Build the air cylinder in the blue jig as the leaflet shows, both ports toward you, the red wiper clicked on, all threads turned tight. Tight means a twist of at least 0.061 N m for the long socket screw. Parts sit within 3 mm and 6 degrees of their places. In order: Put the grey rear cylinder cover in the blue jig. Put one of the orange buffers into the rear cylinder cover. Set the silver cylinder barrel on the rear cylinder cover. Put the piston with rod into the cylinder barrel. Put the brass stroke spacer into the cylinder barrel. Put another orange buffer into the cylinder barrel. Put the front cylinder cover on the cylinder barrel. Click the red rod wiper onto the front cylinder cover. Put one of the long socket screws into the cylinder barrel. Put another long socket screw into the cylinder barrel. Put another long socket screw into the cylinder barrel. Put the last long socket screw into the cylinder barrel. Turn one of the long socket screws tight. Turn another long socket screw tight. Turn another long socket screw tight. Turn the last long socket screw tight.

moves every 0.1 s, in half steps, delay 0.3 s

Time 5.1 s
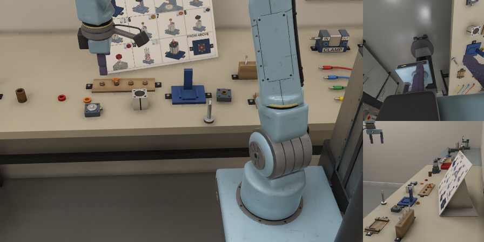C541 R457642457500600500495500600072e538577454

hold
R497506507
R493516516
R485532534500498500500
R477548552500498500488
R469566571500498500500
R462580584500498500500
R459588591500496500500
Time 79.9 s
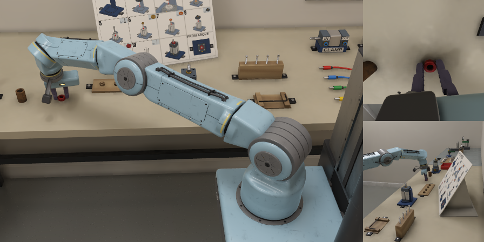C541 R400723536497599517598500522024e472662487

R560452503500502500500
R577452505500504500500e566396518
R590450507500506500500e575400516
R606450505500506498500
R620450506498506498500
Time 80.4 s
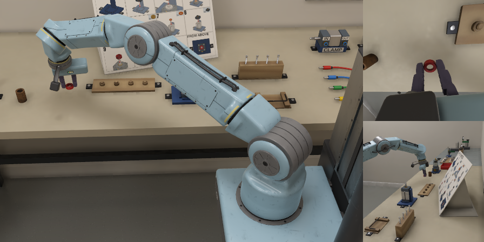C541 R413709537496598517598500520024e486633491

R629450508498506498500
R633454507500506498500
R633458507500506500500e595424487
R631462507500506500500e595434487
R633466509500506498500
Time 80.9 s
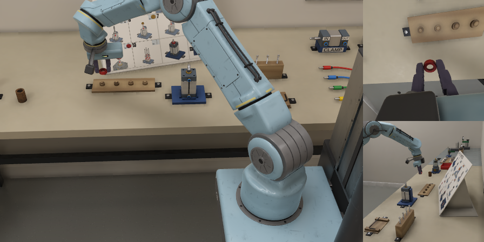C541 R440697539497598517599500515024e505611492

R631470507498506498500
R631476509498506500500
R621482508500506500500
R602490506
R577502505500504498500
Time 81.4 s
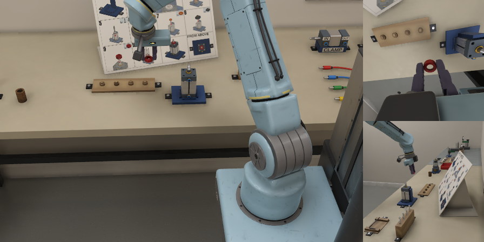C541 R480686541498599517600500509024e534591484

R555516506e527496502
R538524504500502500500
R516526500
R504522499
R500512500
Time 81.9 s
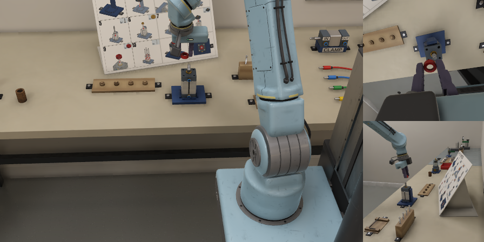C541 R501686542499598517600500505024e543587481

hold
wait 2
R498502500
R498506498500502498500
R498508498
R500508500
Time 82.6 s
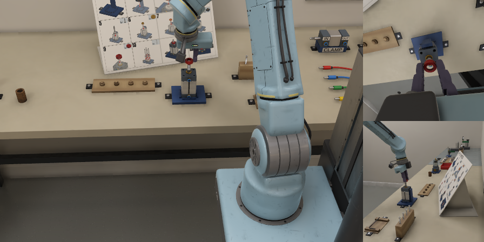C541 R504690542499598517600500505024e543588483

R502508500
R500508500
R500508500
R500510500
R500512500
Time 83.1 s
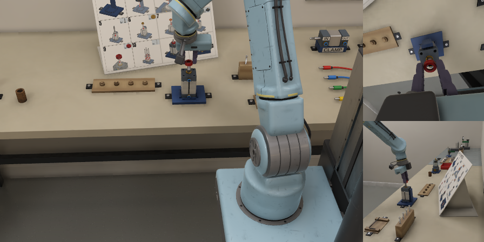C541 R503692542500599517600499504024e542589484

R500512500
R500510500
R500510500
R500512500
R500512500
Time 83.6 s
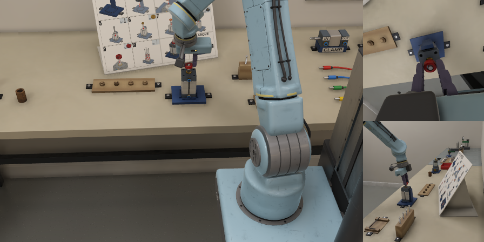C541 R503695542500599517600499504024e541590485

R500512500
R500512500
R500512500
R500508500
R500506500
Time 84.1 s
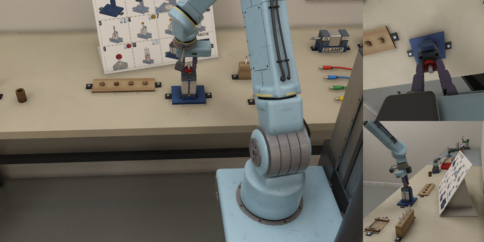C541 R503697542500599517600499504024e540591487

R500508500
R500512500
R500514500
R500518500
R500520500
R500520500
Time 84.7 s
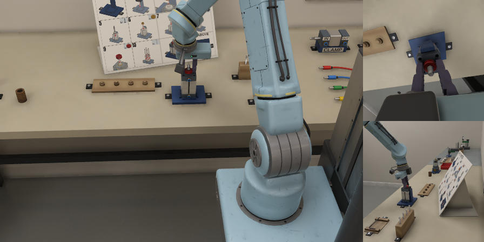C541 R503699542500598518600499504024e540591487

R500522500
hold
hold
R500512500
R500506500498500500510
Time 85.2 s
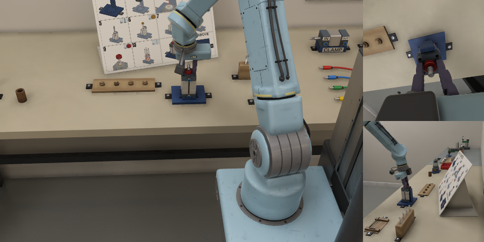C541 R503700542500598518600499504024e539592487

hold
R500504500500500500500
hold
hold
R498504500
R496500501
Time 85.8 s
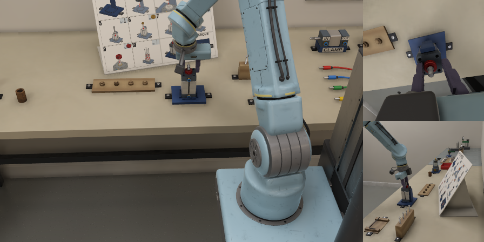C541 R503700542500598517600499504034e539592487

R496488501
R498474500
R504462501
R513456505498496500500
R537458520496490499500
R563464535493484497487
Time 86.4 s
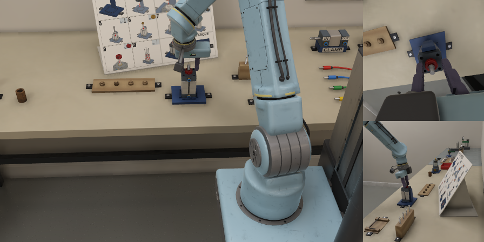C541 R503696542500598517600499504034e540590485

R587472548491478496500
R600478551491476496500e564510522
R609488557489474498500
R609498557489472498500
R605508556489472498500
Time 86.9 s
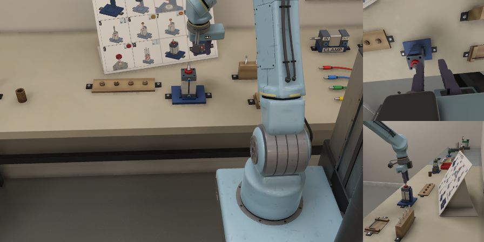C541 R518686550501599512598497518021e554589486

R600520553489474498500
R580534544491480498500
R556542530494486499500
R533544517498492498500
R516542507500496500500e515522519
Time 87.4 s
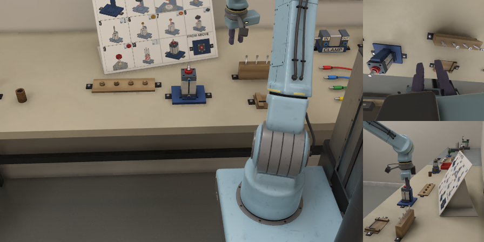C541 R547688565500600502591499541021e568598497

R502532502e511516514
R500522500
R498512500
hold
hold
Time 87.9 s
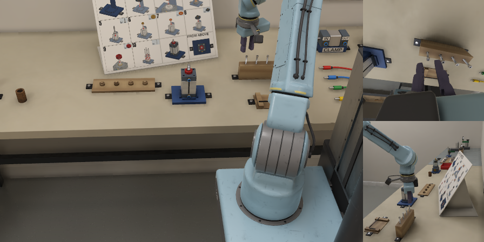C541 R553698568500600499588500547021e572603502

hold
R502508500
R504516499
R502518500500500498500
R500516500500500498490
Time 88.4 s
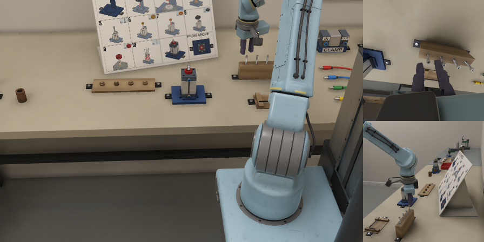C541 R553699568500600500589500546021e572604502

R502510502
R507504503
R505500503
hold
hold
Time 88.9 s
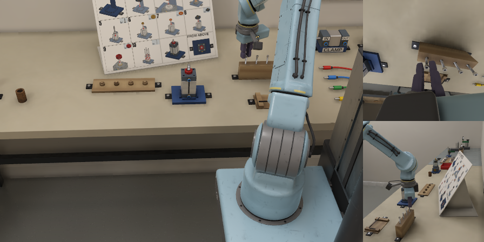C541 R554703569501600499589500547011e572605504

R500500500502500500489
hold
hold
hold
hold
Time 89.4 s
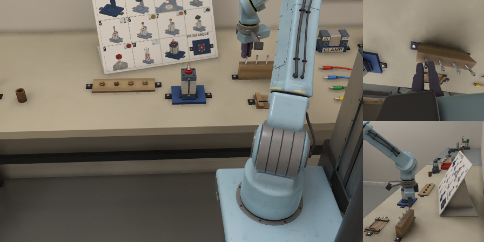C541 R554703569501600500589499547008e572606504

hold
R500486500
R500466500
R500436500
R498412498
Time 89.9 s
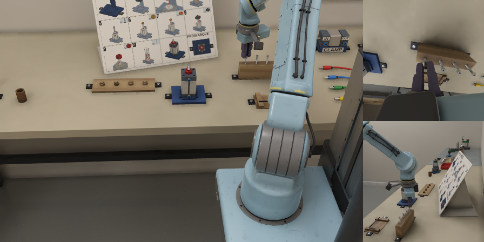C541 R554702569501600500589499546007e572605503

R490396494498502500500e496464462
R477396489
R445410475500506500500
R409430459500508500500
R386456450500510500500
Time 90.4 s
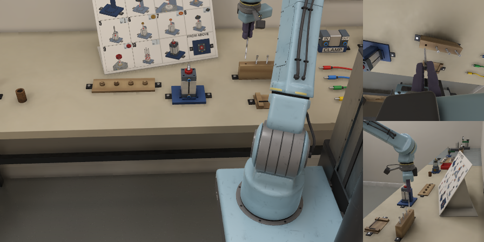C541 R553682568501600500589499546007e571598497

R382478449498512500500
R377494446498512500500e453490484
R379506447500510500500
R393516454500510500500
R414524464500508500500
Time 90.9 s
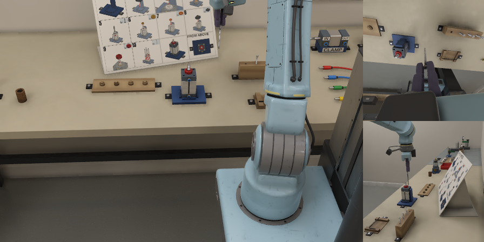C541 R522668555501600499593499536007e556589486

R441532474500506502500
R463534482
R482530492
R494526499
hold
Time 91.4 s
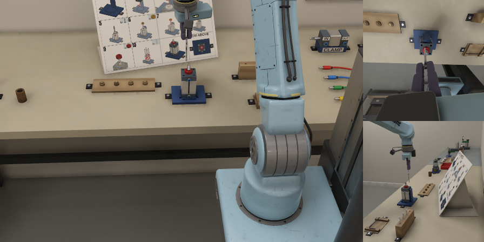C541 R503674546501600500595499530007e547589486

R502504500
hold
hold
hold
R500502502
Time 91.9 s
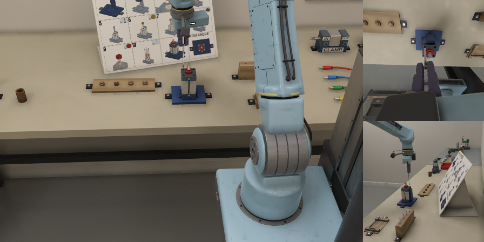C541 R501678546501600500595499530007e546591487

R500504502
R500506502
R500506502
R498506502500502500500
R498506500
R500506498
